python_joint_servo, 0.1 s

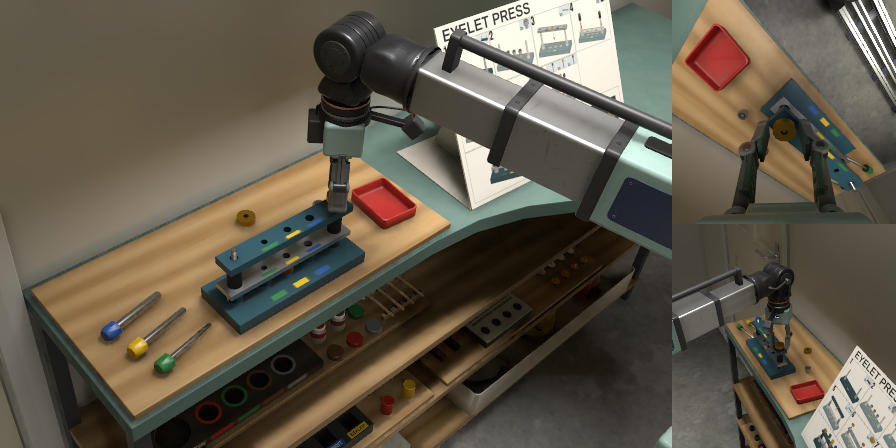R joints -15 95 94 94 0 -95 147, 673 172 135, 0 0 -100, -74 67 0, 38. Torso joints 641. Camera 59 795 842, 53 -54 -66, -67 -74 7
arm.servo_j([-0.269, 1.650, 0.094, 0.094, 0.001, -1.651, 2.573])
arm.gripper.move(0.038)
torso.move(0.641)

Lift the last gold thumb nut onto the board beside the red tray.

arm.servo_j([-0.271, 1.650, 0.094, 0.094, -0.005, -1.648, 2.575])
arm.gripper.move(0.018)
